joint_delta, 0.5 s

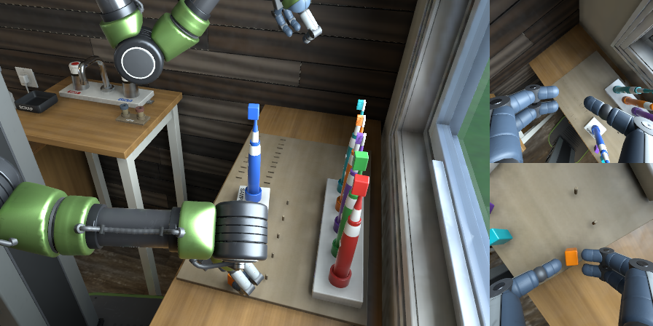R joints -4 -5 91 38 -107 42, 406 -107 33, 16 20 -97, 77 -63 0, 26, tips 0 -22 129, 12 21 130, -12 21 130. L joints 10 10 130 21 -105 116, 527 303 349, 27 35 -90, 57 -81 -15, 33, tips 0 25 129, 12 -25 130, -12 -25 131. Torso joints 763. Base. Camera 446 -545 623, -4 80 -60, 100 5 1

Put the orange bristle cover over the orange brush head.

R493508461495533484501t500500500i500500500m500501500 L500500500500500500501t500500500i500500500m500500500 B500500500
